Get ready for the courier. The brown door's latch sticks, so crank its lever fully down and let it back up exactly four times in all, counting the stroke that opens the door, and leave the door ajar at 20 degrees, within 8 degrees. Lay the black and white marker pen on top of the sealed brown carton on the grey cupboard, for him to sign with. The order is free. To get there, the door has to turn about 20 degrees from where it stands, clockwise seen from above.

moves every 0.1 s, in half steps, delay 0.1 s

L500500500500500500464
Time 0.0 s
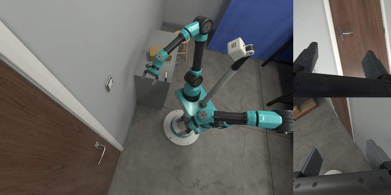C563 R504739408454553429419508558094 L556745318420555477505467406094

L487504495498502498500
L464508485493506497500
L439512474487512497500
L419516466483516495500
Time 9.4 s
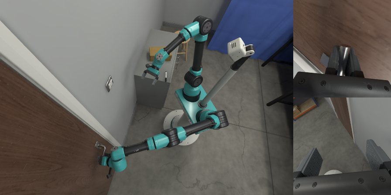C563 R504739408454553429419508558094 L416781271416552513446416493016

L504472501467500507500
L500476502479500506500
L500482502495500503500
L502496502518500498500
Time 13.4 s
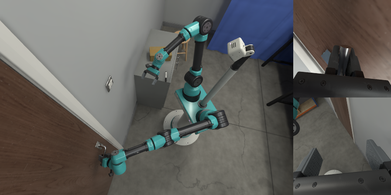C563 R504740408454553429419508558094 L417788274421552532439428466016

L499430478428496527500
L505418476435496532500
L512412477446494534500
L500502500502500500500
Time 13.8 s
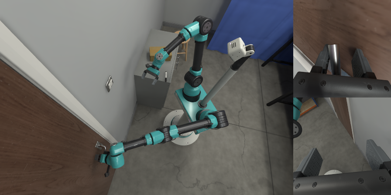C563 R504739408454553429419508558094 L414785273421561511439421504048

L500500498504498501500
R500500500
L498482498
hold
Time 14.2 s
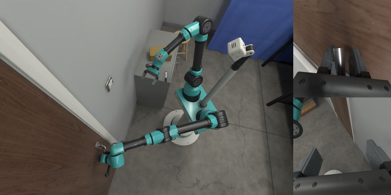C563 R504739408454552429419508558094 L415789273423563511437422503028

hold
L489470496498502511507
L485468495503500514500
L487472495507500515500
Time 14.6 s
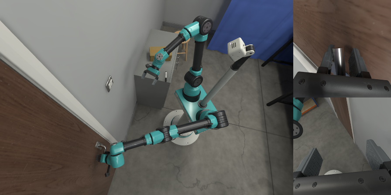C563 R504740408454553429419508558094 L414787273421561511439421501041

L493480497509500514500
R500500500 L497478496512500518500
L501470496517498523500
L507468496522496526500
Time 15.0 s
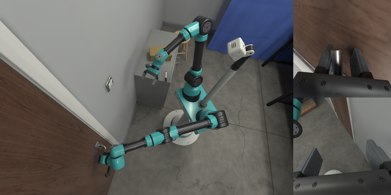C563 R504739408454553429419508558094 L413787273418554517444418491040

L514468497522492528500
L518466496518490529500
L520468498514488528500
L522470499507486525500
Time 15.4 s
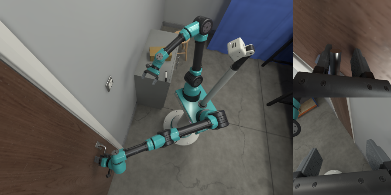C563 R504739408454552428419508558094 L412785272413542526452417473042

L522472499505484523500
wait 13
L525482501493484514500
L527492503494484511500
L529504504498482509500
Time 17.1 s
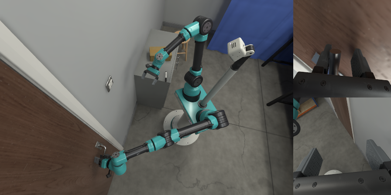C563 R504739408454553429419508558094 L412784272412538528454417468044

L529508504500482508500
hold
hold
hold
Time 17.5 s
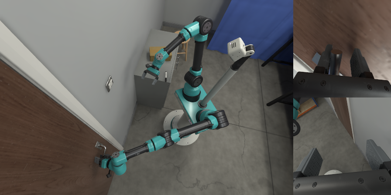C563 R504739408454553429419508558094 L412785272412538528454418467041

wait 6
L529504502498482509504
hold
L529502502496484511510
L526502505492492510503
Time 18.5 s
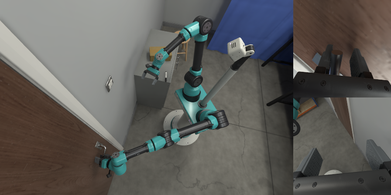C563 R504739408454553429419508558094 L412785272412538528454418466045

L525510511487504507500
L521512514483514506500
L512504510484516503500
L508504509490512500500
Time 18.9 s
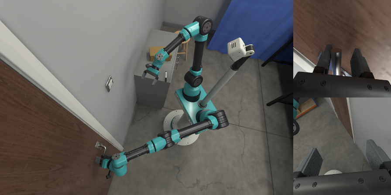C563 R504739408454553428419508558094 L414786273414539533452415477042

hold
L502502500498502498500
hold
hold
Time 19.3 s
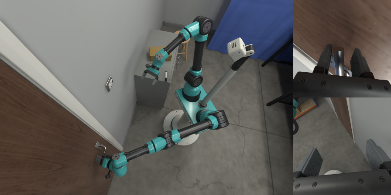C563 R504739408454553429419508558094 L415786273416541535451415482042

hold
hold
L500500500511494496500
L502500502522488489500
L504500501523486485500
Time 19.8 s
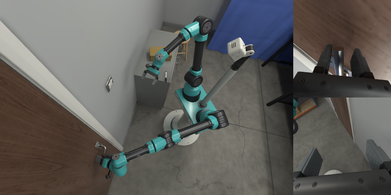C563 R504739408454553429419508558094 L415786273416541535450416479042

L507500503522486487500
L511500504516490490500
L515502505509492496500
L513500505
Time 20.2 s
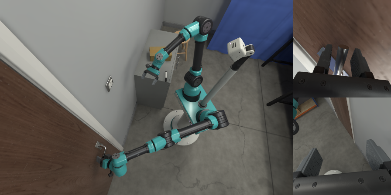C563 R504739408454553429419508558094 L416786274418544535444427462042

hold
L513500505502494502500
hold
hold
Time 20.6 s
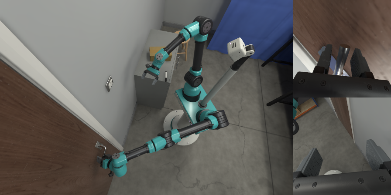C563 R504739408454553429419508558094 L417786274418545536443428461042

L501502504499498513500
L495502503499504523500
L496500503500508531500
L499494504503510534500
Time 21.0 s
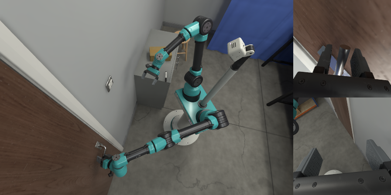C563 R504739408454553429419508558094 L416786274416539539447424462042

L501492504506508538500
L502492502508504537500
L502492502509502535500
L505492503511500534500
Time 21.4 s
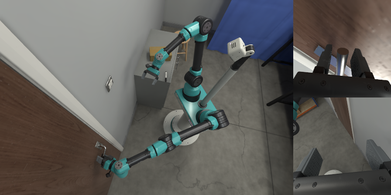C563 R504739408454553428419508558094 L415785274412515545466414461042

L507492503510498531500
L506494501507496525500
L511494502503496514500
L515498503
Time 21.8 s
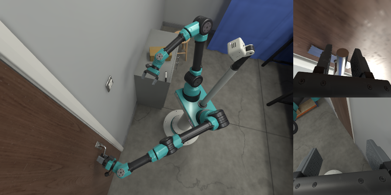C563 R504739408454553428419508558094 L416783275411492545486412455042

L515500505
L513500503500500500500
hold
L502500502
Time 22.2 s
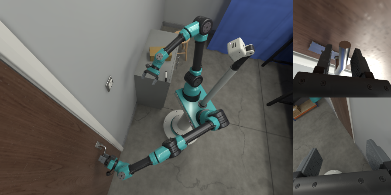C563 R504739408454553428419508558094 L419783276411489544488412455042

hold
hold
hold
L498502498499496494500
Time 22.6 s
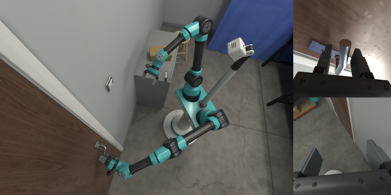C563 R504739408454553429419508558094 L419783276411489545488412455042

L497504496497492486500
L495506497494488479500
L495508495492484473500
L495506495492482471500
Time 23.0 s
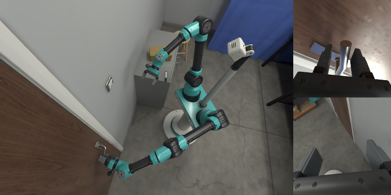C563 R504739408454553429419508558094 L419784275409496541484412456042

L496506493492482471500
L495508495492482471500
L495506495492484473500
L497504496496488480500
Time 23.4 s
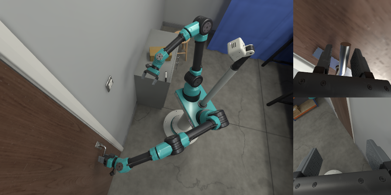C563 R504739408454553429419508558094 L417786274406521527469414458042

L499502496497490486500
hold
hold
hold
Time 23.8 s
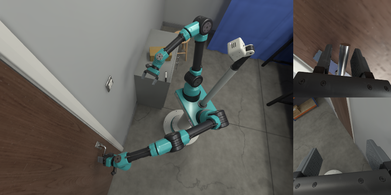C563 R504739408454553429419508558094 L417786273407531520463417458042

hold
L500500500500500500460
L500500500500500500460
L500500500500500500460
hold
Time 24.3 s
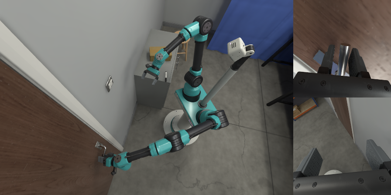C563 R504739408454553429419508558094 L417786273407532520463417458032

hold
hold
L500504502
hold
